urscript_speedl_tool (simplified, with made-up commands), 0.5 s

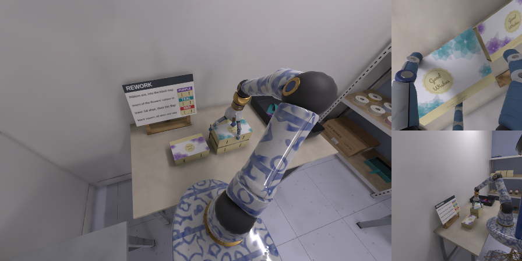R 167 626 513, -19 98 -8, -72 -8 69, 142, tips 0 -80 148, 82 48 138, -63 43 147. Base. Camera 775, 0 78 62, 100 0 0

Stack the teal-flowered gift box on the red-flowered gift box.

speedl(in_tool([-0.003, -0.001, 0.008, 0.00, 0.00, 0.00]), a=5)
rq_move(7)
set_thumb([0.000, -0.018, -0.006])
set_index([0.000, 0.000, 0.000])
set_middle([-0.018, 0.022, -0.006])
set_base([0.000, 0.000, 0.000])
